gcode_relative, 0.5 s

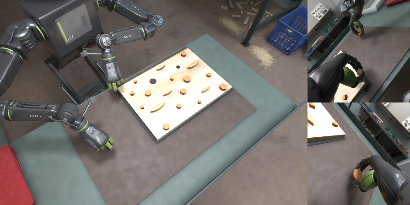R 552 -266 63, 4 1 -100, 98 19 4, 30, tips 16 26 124, 24 72 125, 5 71 125, -10 40 62, -21 39 56. L 368 -48 90, 3 -2 -100, -85 52 -4, 15, tips 15 -33 123, 24 -63 125, 6 -63 124, -10 -40 58, -22 -40 53. Base. Camera 921 -352 937, -34 38 -86, 74 67 0

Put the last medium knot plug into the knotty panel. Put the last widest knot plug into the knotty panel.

T1 G91 G1 X-18.4 Y85.9 Z22.0 A0.0 B0.1 C4.2 S15.9
T1 M100 (thumb) -2.0 -16.7 8.1
T1 M100 (index) 0.6 7.7 2.9
T1 M100 (middle) 0.2 8.4 3.8
T1 M100 (ring) 0.2 0.7 -4.5
T1 M100 (little) -0.6 0.6 -2.9
T2 G91 G1 X42.7 Y111.5 Z1.7 A0.1 B0.3 C8.3 S0.6
T2 M100 (thumb) 0.0 2.1 1.0
T2 M100 (index) 0.0 -1.0 1.0
T2 M100 (middle) 0.2 -0.9 1.1
T2 M100 (little) -0.4 -0.9 -2.1
